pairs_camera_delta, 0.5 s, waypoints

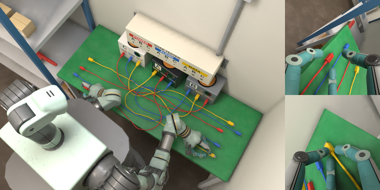R 313 275 1343, 71 63 32, -43 3 90, 17, tips 0 -16 147, 17 4 146, -17 4 145. L -296 -32 1458, -66 -19 72, -51 -60 -62, 44, tips 0 30 147, 26 -15 147, -26 -15 147. Base. Camera 1372, -3 -38 -93

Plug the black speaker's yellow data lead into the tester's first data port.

R: position x=+3 y=+5 z=+6 rotation rx=+0.0 ry=-0.5 rz=-0.3 grip=-13 thumb thumb_x=+0 thumb_y=+4 thumb_z=-1 index index_x=-10 index_y=+0 index_z=+1 middle middle_x=+9 middle_y=+0 middle_z=+1 | L: position x=+1 y=+0 z=+0 rotation rx=+0.0 ry=-0.1 rz=+0.1 thumb thumb_x=+0 thumb_y=+0 thumb_z=+0 index index_x=+0 index_y=+0 index_z=+0 middle middle_x=+0 middle_y=+0 middle_z=+0 | base forward=+0 left=+0 turn_left=+0.0
